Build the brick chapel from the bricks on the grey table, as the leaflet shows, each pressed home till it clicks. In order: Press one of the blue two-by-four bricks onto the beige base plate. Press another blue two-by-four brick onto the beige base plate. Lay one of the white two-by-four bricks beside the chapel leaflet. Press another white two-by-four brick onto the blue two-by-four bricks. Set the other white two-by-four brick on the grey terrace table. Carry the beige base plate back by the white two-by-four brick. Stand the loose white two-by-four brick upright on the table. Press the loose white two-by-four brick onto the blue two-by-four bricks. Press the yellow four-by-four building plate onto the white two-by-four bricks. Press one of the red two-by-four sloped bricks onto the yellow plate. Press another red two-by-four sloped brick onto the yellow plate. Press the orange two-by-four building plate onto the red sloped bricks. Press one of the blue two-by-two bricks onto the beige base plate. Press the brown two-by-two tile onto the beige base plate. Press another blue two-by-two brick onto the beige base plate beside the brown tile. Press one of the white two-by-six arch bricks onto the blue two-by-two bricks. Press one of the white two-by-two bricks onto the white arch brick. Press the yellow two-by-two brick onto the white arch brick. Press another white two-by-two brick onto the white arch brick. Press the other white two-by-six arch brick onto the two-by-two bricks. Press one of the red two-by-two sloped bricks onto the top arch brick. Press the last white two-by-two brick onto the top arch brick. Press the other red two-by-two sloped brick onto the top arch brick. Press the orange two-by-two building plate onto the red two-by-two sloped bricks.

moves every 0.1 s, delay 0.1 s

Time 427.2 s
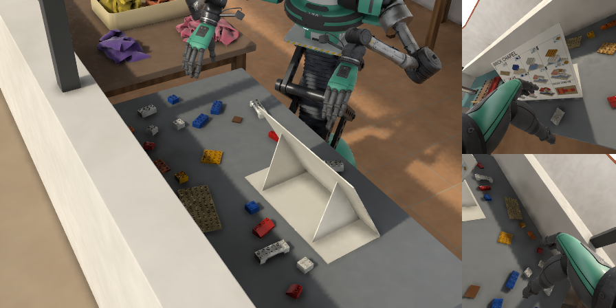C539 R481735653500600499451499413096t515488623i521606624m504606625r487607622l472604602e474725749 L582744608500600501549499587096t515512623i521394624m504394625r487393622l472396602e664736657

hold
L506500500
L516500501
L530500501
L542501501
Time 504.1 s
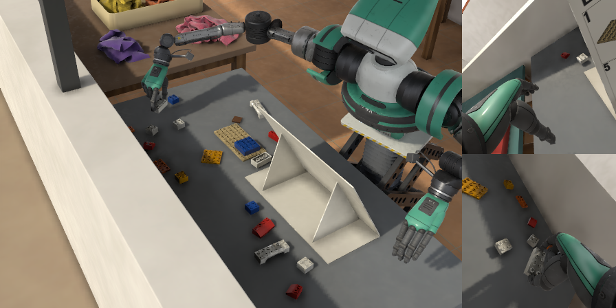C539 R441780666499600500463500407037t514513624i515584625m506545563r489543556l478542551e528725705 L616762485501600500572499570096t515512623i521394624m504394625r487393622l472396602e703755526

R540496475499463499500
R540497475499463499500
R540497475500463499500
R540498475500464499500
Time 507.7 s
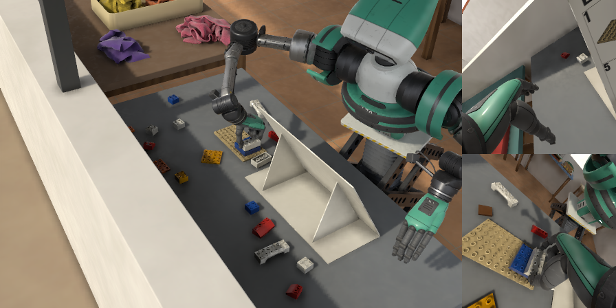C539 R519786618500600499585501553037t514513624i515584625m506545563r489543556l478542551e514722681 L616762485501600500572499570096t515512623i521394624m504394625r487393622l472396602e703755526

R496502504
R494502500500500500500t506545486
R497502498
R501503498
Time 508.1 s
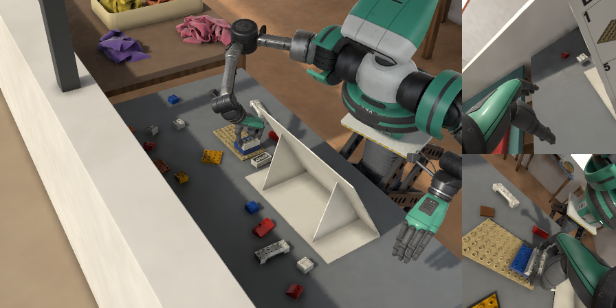C539 R518786618500600499585501553037t514513624i515584625m506545563r489543556l478542551e515722681 L616762485501600500572499570096t515512623i521394624m504394625r487393622l472396602e703755526

R503507499
R502511500
R501514500
R501516500
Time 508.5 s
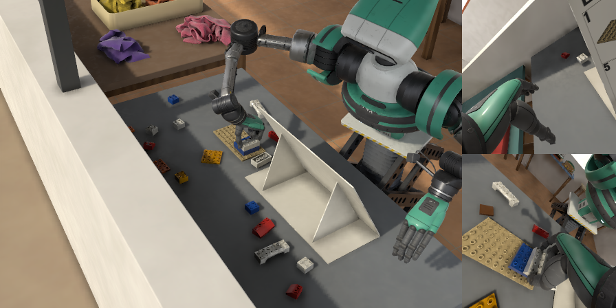C539 R519787618499600499585501553037t516512624i515584624m506545563r489543556l478542551e514723681 L616762485501600500572499570096t515512623i521394624m504394625r487393622l472396602e703755526

R501514500t504547484i506450483
hold
hold
hold
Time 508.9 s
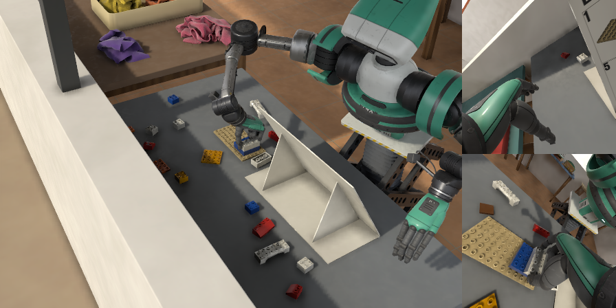C539 R519787618499600499585501553037t516513624i516584624m506545563r489543556l478542551e514723681 L616763485501600500572499570096t515512623i521394624m504394625r487393622l472396602e703755526

R500507501t502536491i503461491
R501502500t501513499i501486500
R501501500500500500500t500499500i501500500
Ri501501500
R500501500t500499500i501502500
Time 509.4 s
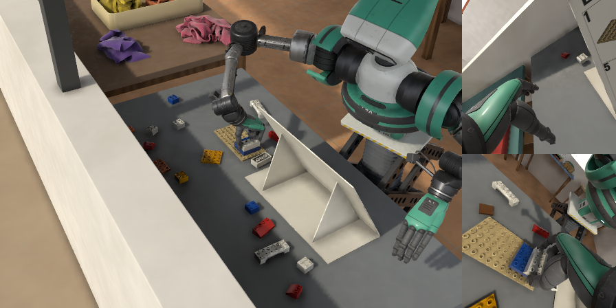C539 R519787618499600499585501553040t516510624i515585624m506545563r489543556l478542551e514723681 L616762485501600500572499570096t515512623i521394624m504394625r487393622l472396602e703755526

Rt500499500i500502500
Rt500495499i500505500m500499502r500499501l500499501
Rt499490500i499508501m500499506r501497503l500499504
Rt499493500i500505501m500498507r500498506l500499503
Rt499498501i500500501m500499507r500499504l501498506
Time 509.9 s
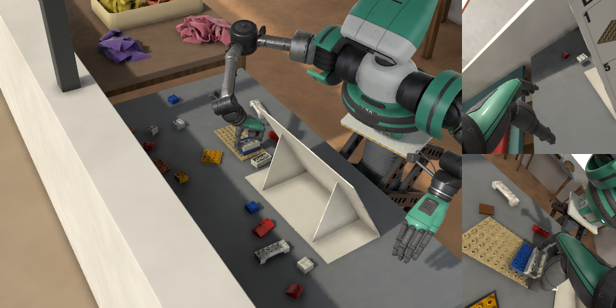C539 R519787618499600499585501553051t516503624i515593625m506544566r490541558l478540553e514723681 L616762485501600500572499570096t515512623i521394624m504394625r487393622l472396602e703755526

R500499500i500496500m500500506r500500503l501500503
R500490500r500500502l500501503
R498480498501501500500t500502500i500497500m500501503r500500505l501500503e500491499
R493472491503507502500t500507499i500493500r500500504
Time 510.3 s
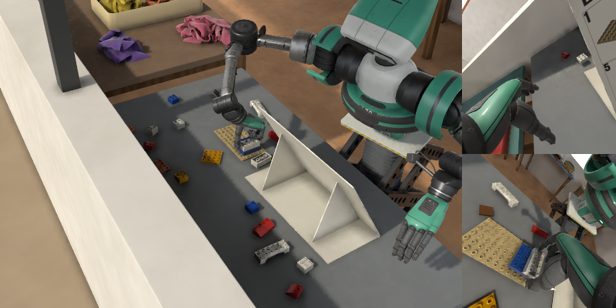C539 R519784618499600499585501553049t515503625i515590625m506543573r490540562l478540557e514723681 L616762485501600500572499570096t515512623i521394624m504394625r487393622l472396602e703755526

R486469482507514504500t500510499i500488500m500500501
R482477475512521504500t500510500i500493500
R480488470515527504500t500505500i500494500
R483498471516530504500t500503500i500497500
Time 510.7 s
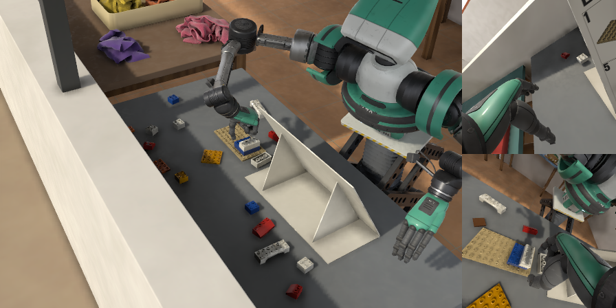C539 R513773611496599511595500533034t515513624i515580625m506544574r490540566l479539560e513718674 L616762485501600500572499570096t515512623i521394624m504394625r487393622l472396602e703755526

R487502475516530503500t500502500
R494505480517530501500t501509499i501490499m500500499r500500499l500500499
R499506484517530499500t500501500i500499500m501500500r500500501l500499500
R505507488516529498500t500509499i500492499m500500499r500500499l500500499e500501488
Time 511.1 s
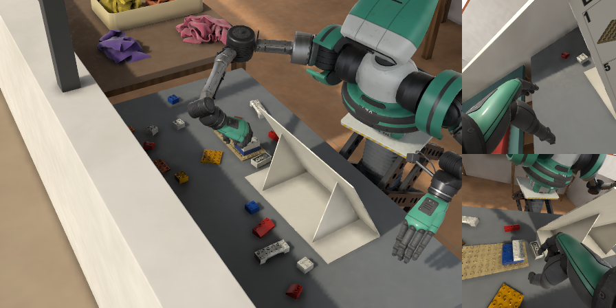C539 R509774602504593535599500490025t515519624i516573625m506544574r490540565l479539559e511718660 L616762485501600500572499570096t515512623i521394624m504394625r487393622l472396602e703755526

R510508493516529496500t499497501i499504501m500500501r500500501l500500501
R516509498515530494500
R521511502514530492500
R525511505512527492500t500498500i500502500
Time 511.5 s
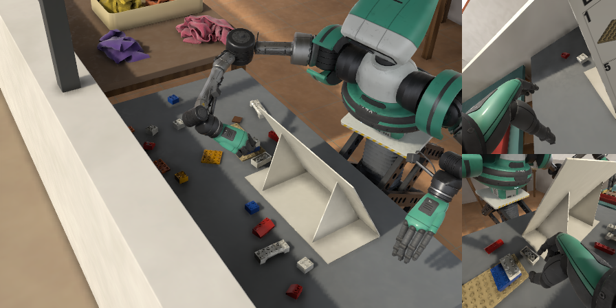C539 R515776599528583549587500450027t515518625i515576626m506544575r490540566l479539560e511720658 L616762485501600500572499570096t515512623i521394624m504394625r487393622l472396602e703754526

R526511508510524491500l500500499
R524511509508519492500
R519511508505515494500
R511510504503508497500
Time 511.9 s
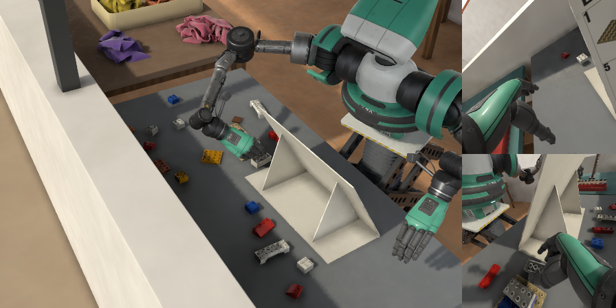C539 R525780602552571547567500426029t515517625i515577626m506544575r490540566l478539559e511723668 L616762485501600500572499570096t515512623i521394624m504394625r487393622l472396602e703755526

R505509502501504499500m500500499
R501506500
hold
hold
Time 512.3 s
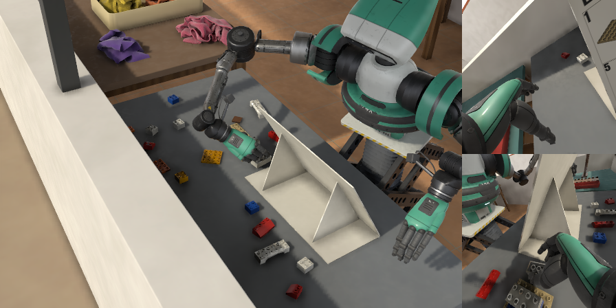C539 R528783603556570545563500422029t515517624i515577626m506544574r490540566l478539559e512724672 L616762485501600500572499570096t515512623i521394624m504394625r487393622l472396602e703755526

hold
R500506500
R500512500
R500518500
R500520501
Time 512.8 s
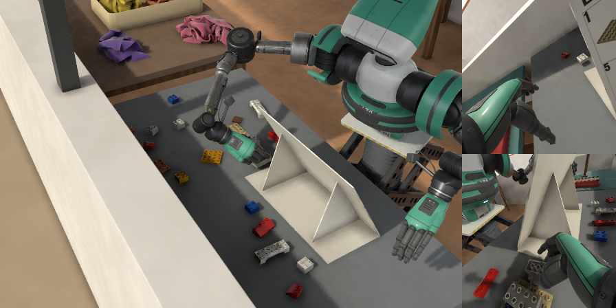C539 R528786603556570545563500422029t515517624i515577626m506544574r490540566l478539559e512725671 L616762485501600500572499570096t515512623i521394624m504394625r487393622l472396602e703755526

R500519501
R500517500t500503500i500497500
R500512500t500505500i500495500
R500508500i500495500
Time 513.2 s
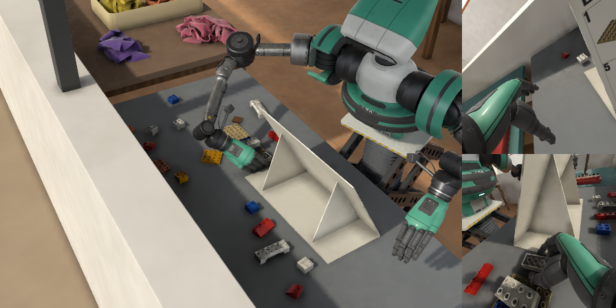C539 R528793603556570545563500422027t515518625i515576626m506544574r490540566l478539559e512728669 L616762485501600500572499570096t515512623i521394624m504394625r487393622l472396602e703755526

Rt500505500i500495500m500500501
Rt500504500i500495500
Rt500504500i500494500
Rt500505500i500494500
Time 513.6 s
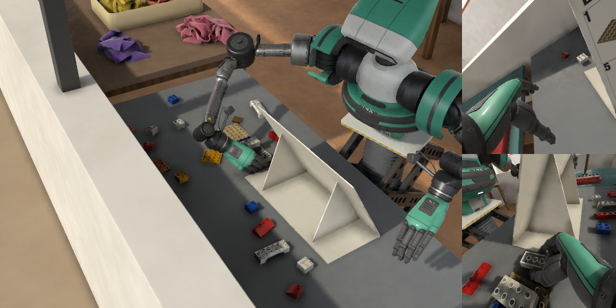C539 R527793602556570544563499422018t515523625i515570626m506544573r490540566l478539559e512728668 L616762485501600500572499570096t515512623i521394624m504394625r487393622l472396602e703754526

Rt500505500i500499500
Rt501506498i501493498m500500501r500500499
Rt501512497i502487496m500500497r500500497l501500498
Rt501517495i502481494
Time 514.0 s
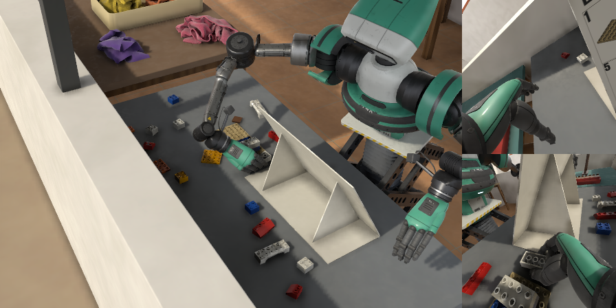C539 R527794602556570544563499422016t515525625i515568626m506544573r490540566l478539559e511728668 L616762485501600500572499570096t515512623i521394624m504394625r487393622l472396602e703755526

R500502503i502483495m500500497r500500497l501501497
R498494506499499501500t502517495m500500497r500500497
R494485511497497504500m500500497r500500497l501500498
R485480523491493510500t502514496i502486496m500500497r500500497l500500498
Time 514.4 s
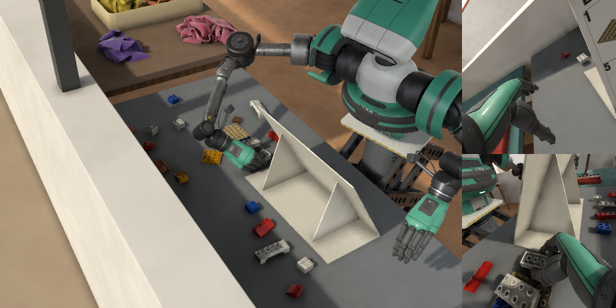C539 R527792604555571544564499423015t514526624i515567625m506544569r490540562l479540556e512728669 L616763485501600501572499570096t515512623i521394624m504394625r487393622l472396602e703755526

R476483535485489516500t502513497i502488497m500500497r500500497l500500498e510485539
R469487546480486519500t502514496i502486496m500500497l500500498
R466489552477484520500t502516496i502484496m500500497r500501497l500501498
R464492555475483520500t502517496i502483495m500500497l500501498
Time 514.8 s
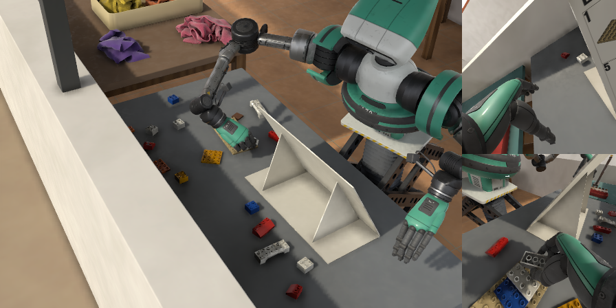C539 R516786618530590532575499434015t515525624i516567625m506544565r490540559l479540554e516723684 L616762485501600501572499570096t515512623i521394624m504394625r487393622l472396602e703755526

R463494555473483519500m500501498l500501498
R463495555472483517500r500501499
R462496556471484516500
R461499556471484514500
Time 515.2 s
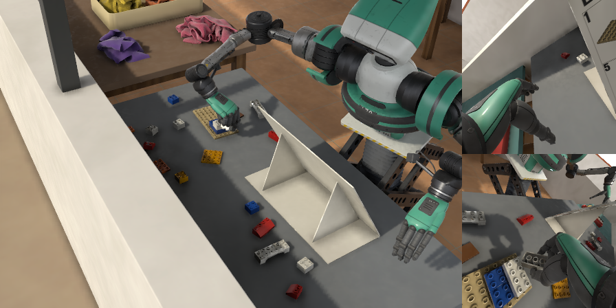C539 R499784640501600498589499454015t515526624i515567625m506545563r490541557l478541551e529726706 L616762485501600500572499570096t515512623i521394624m504394625r487393622l472396602e703755526

R461502555471484512500r499501499l500501499
R465505549473485510500e510506507
R470508541477488507500e502505499
R480512527485491505500
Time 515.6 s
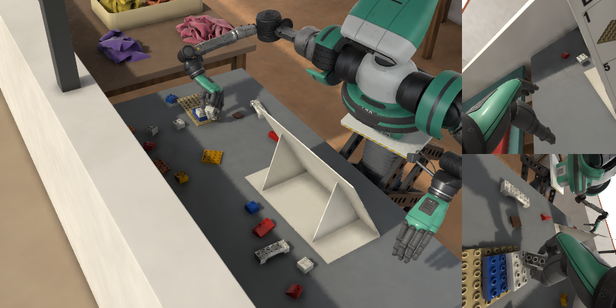C539 R484784659490590458597499474015t515526624i515567625m506545563r490542556l478542551e538729715 L616763485501600500572499570096t515512623i521394624m504394625r487393622l472396602e703755526

R488514515492495503500
R496513506497498501500
R498508502t503515497i502485496r500501500
R499505500t505516496i502483495
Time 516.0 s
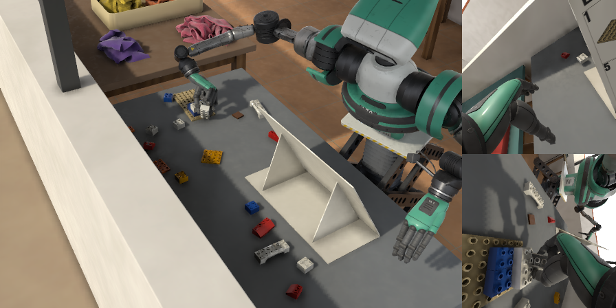C539 R480787665490584447598499481015t512526624i515567625m506545563r490542556l478542551e536729713 L616762485501600500572499570096t515512623i521394624m504394625r487393622l472396602e703755526

hold
Rt506516496
hold
R500501500500500500500
hold
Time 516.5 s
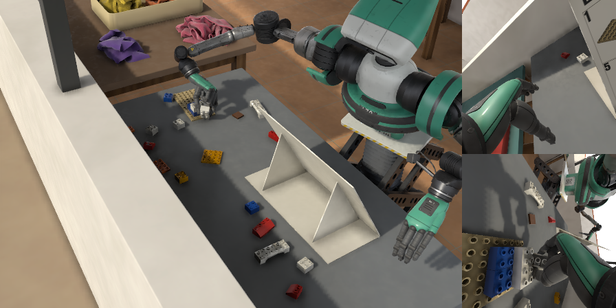C539 R480788665490584447598500481015t512526624i515567625m506545563r490543556l478542551e536729713 L616763485501600501572499570096t515512623i521394624m504394625r487393622l472396602e703755526

hold
hold
R500501500500500500500
hold
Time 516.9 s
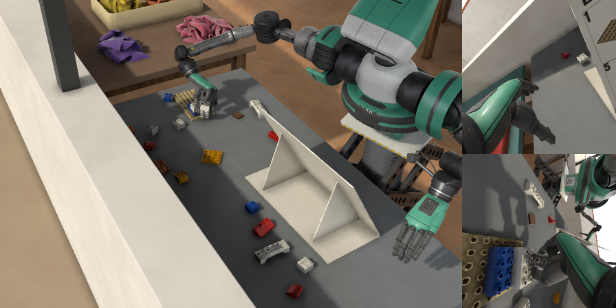C539 R480787665490584447598500481015t513526624i515567625m506545563r490543556l478542551e537729713 L616762485501600500572499570096t515512623i521394624m504394625r487393622l472396602e703755526

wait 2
Rt506516496i503484495
Rt503508498i501492498
Rt499500500i500501500
Rt500499500
Rt500498500i500502500
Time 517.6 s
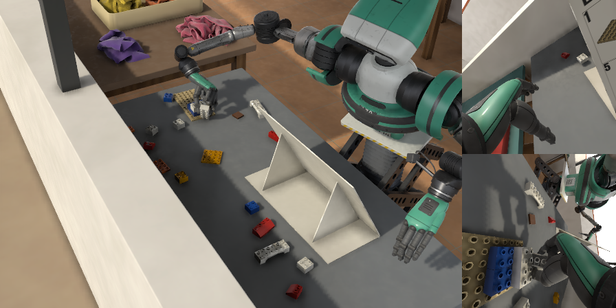C539 R480787665489584447598500481016t513525624i515568625m506545563r490543556l478542551e537729714 L616762485501600500572499570096t515512623i521394624m504394625r487393622l472396602e703755526

Rt501498500i500501500
Rt500497500i500503500
Rt501493500i500507500m500499505r500499504l500499501
Rm500498507l501498505
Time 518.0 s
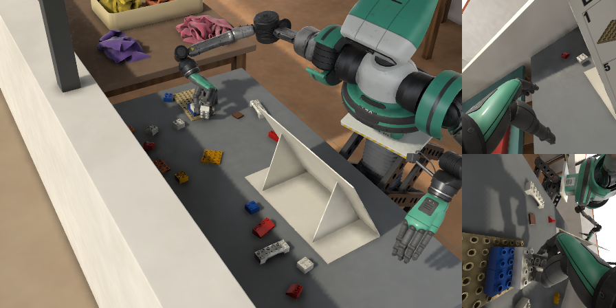C539 R480788665490584447598500481020t513523624i515570625m506545563r490543556l478542551e537729713 L616762485501600500572499570096t515512623i521394624m504394625r487393622l472396602e703755526

Rt502495500m500498508r500497504l500498504
Rm500500506r500499505l501498506
Rm500500504r500499505
Rl501500504
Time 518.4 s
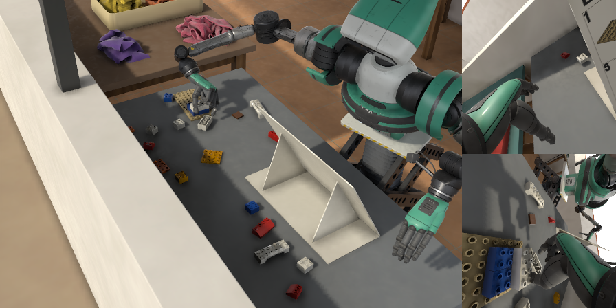C539 R480787665490584447598500481028t514517624i515577625m506543571r490540561l478540555e537729713 L616762485501600500572499570096t515512623i521394624m504394625r487393622l472396602e703755526

Rt501499500r500500502l500500502
Rm500500501r500500502
R500500500r500500501l500500501
R500498500501500499500t501499501
R500491500505500498500
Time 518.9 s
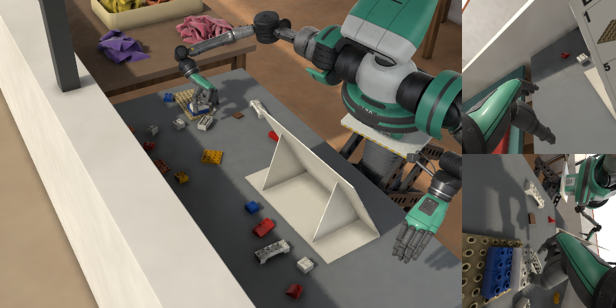C539 R480787665490584447598500481028t515517624i515577625m506543574r490540566l478539559e537729713 L616762485501600500572499570096t515512623i521394624m504394625r487393622l472396602e703755526

R499483499511500497500
R499478497519500496500t500501500
R499477495525500496500
R499482495523500496500
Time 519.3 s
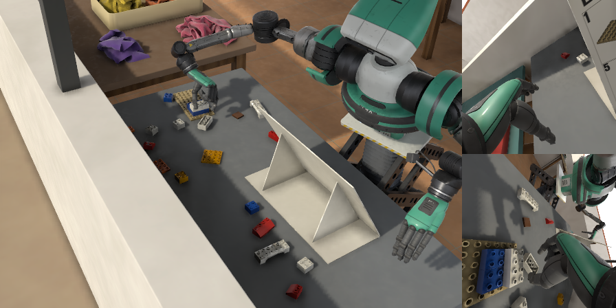C539 R480782665493591460598499481029t515516625i515577625m506543574r490540566l478539560e534728712 L616762485501600500572499570096t515512623i521394624m504394625r487393622l472396602e703755526

R500488497516500497500
R500495499508500498500
R500498500503500499500
hold
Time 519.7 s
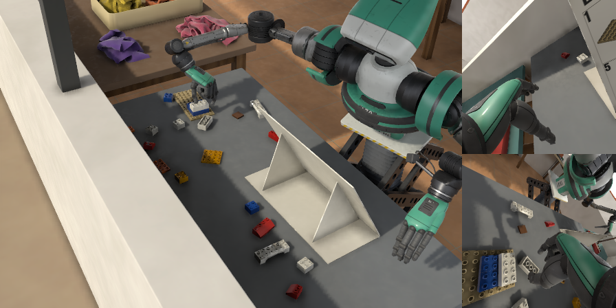C539 R480776664497598483598500481029t515516625i515577625m506543574r490540566l478539560e530726707 L616762485501600500572499570096t515512623i521394624m504394625r487393622l472396602e703755526

hold
R500500500i500499500
R500493501500502500500
R499487503501506500500
R498488506502513499500
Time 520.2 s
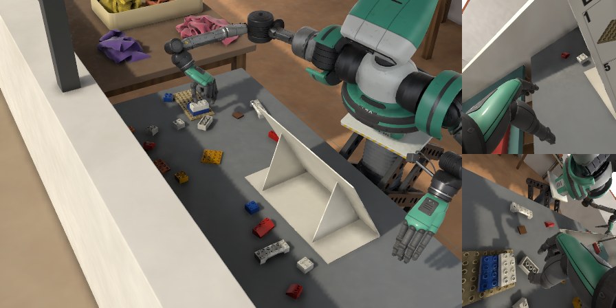C539 R479775665497599484598499480028t515517625i515576625m506543574r490540566l478539560e530726707 L616762485501600500572499570096t515512623i521394624m504394625r487393622l472396602e703755526

R496494508504521499500
R495500510505526498500
R494504511505529498500
R494506512504530498500
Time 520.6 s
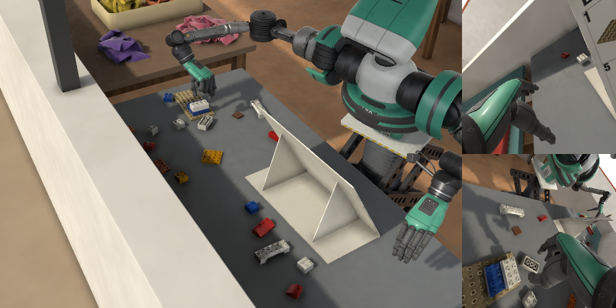C539 R478772668495599490589500455028t515517625i515576625m506543574r490540566l478539560e532726710 L616762485501600500572499570096t515512623i521394624m504394625r487393622l472396602e703755526

R494506512504530497500e512506510
R494507511503528497500e511506508
R494508510503525497500e510505507
R495509508502520498500e509504506
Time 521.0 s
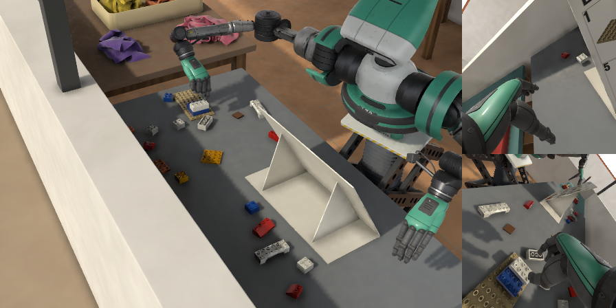C539 R475774673497600497563500423028t515517625i515576625m506543574r490540566l478539560e537728714 L616763485501600501572499570096t515512623i521394624m504394625r487393622l472396602e703755526

R497511506502515498500
R499510503501508499500
R500508501
R500505500
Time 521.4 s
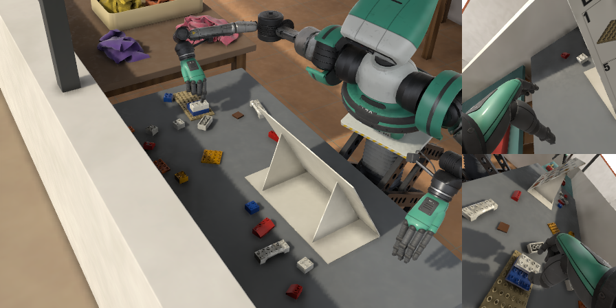C539 R474777675500600500544500410028t515517625i515576625m506543574r490540566l478539560e539729716 L616762485501600500572499570096t515512623i521394624m504394625r487393622l472396602e703755526

R500503501500500500500
hold
hold
R500507500
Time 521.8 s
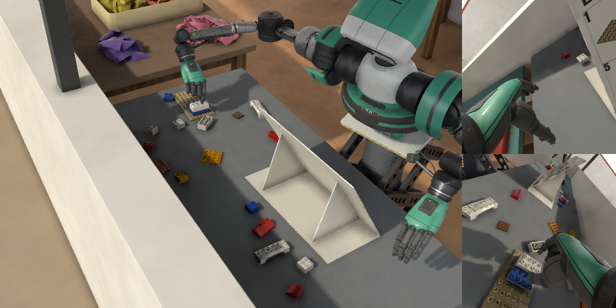C539 R474779676500600500544500410028t515517625i515576625m506543574r490540566l478539560e539729716 L616762485501600500572499570096t515512623i521394624m504394625r487393622l472396602e703755526

R500513499
R500517500
R500516500t499503500i500497500
R500512500t499505500i500495500
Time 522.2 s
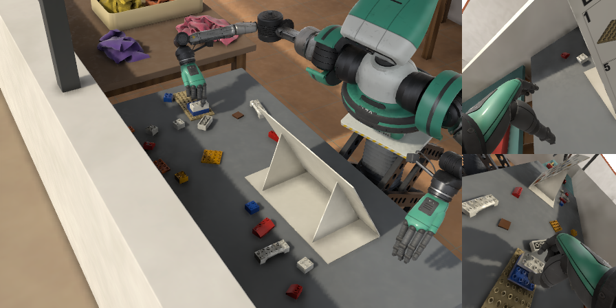C539 R474783676500600500544500410028t515517625i515576625m506543574r490540566l478539560e539729716 L616762485501600500572499570096t515512623i521394624m504394625r487393622l472396602e703755526

R500507500t499506500i500495500
Rt500505500i500495500
Rt500505500i500495500
Rt500505500i500495500
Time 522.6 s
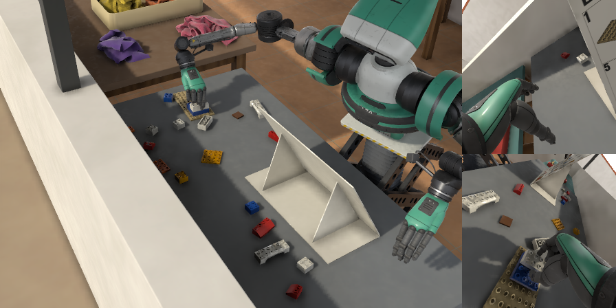C539 R474786676500600500544500410020t515522625i515571625m506543574r490540566l478539560e539729715 L616762485501600500572499570096t515512623i521394624m504394625r487393622l472396602e703755526

Rt500506500i500494500
R500501500t500502499i500498499
Rt501511497i502488497m500500499r500500499l501500499
Rt502521493i503479493m500500497r500500497l501500497
Rt503528490i504473490
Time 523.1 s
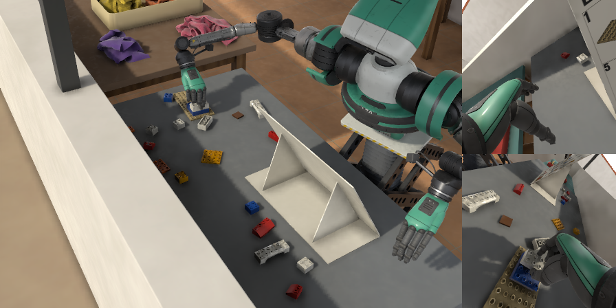C539 R474786676500600500544500410015t515526624i515568625m506543574r490540565l479539559e539729715 L616762485501600500572499570096t515512623i521394624m504394625r487393622l472396602e703755526

Rm500500497r500500497
R501498500m500500497r500500497l501500497
R501495500i505473490m500500497
R500490500t502526491m500500497r500500497
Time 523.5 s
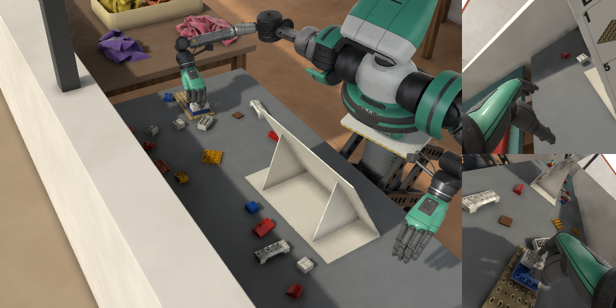C539 R474786676500600500544500410013t515527624i515567625m507543570r490540562l479539556e539729715 L616762485501600500572499570096t515512623i521394624m504394625r487393622l472396602e703755526

R500486499m500500497r500501497l500500498
R504482494
R509480489t503526491m500500497r500501497l500501498
R516480480
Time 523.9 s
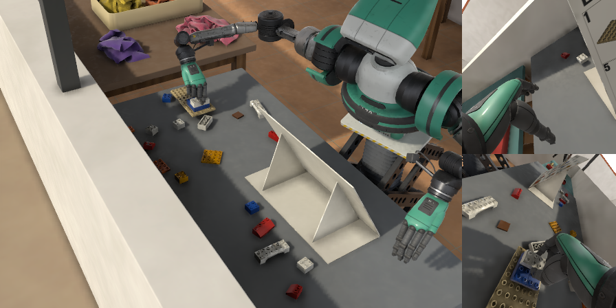C539 R475780674499600500544500410013t514527624i517567625m507543566r490541559l479539553e540729716 L616762485501600500572499570096t515512623i521394624m504394625r487393622l472396602e703755526

R521483474e509504507
R524490469500499499500t504526491m500501498r500501499l500501499e508505505
R525497468e507504505
R526500467500499499500e506502504
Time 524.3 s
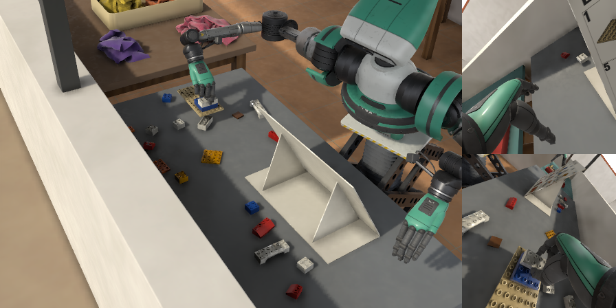C539 R483774663500600500545500411014t515527624i517567625m507544564r490541557l479541552e543730718 L616763485501600500572499570096t515512623i521394624m504394625r487393622l472396602e703755526

R526500468500499500500m500501499r499501499l500501499e505501503
R526501468e503501502
R526501467499499500500e501500501
R526501467e499500500
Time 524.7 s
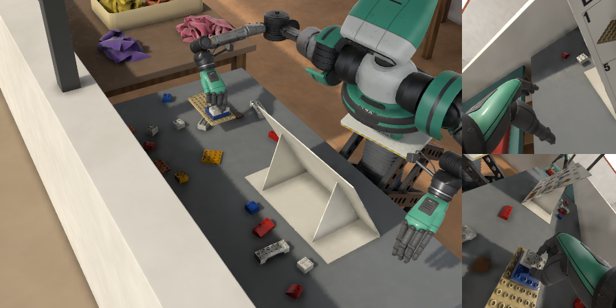C539 R494774650500600501546501411014t515527624i517567625m507545562r490542556l478542551e545731719 L616762485501600500572499570096t515512623i521394624m504394625r487393622l472396602e703755526

R526500468500499500500e497499498
R526500468500499500500e496499497
R525500468e495499496
R525500468499499499500e492498495
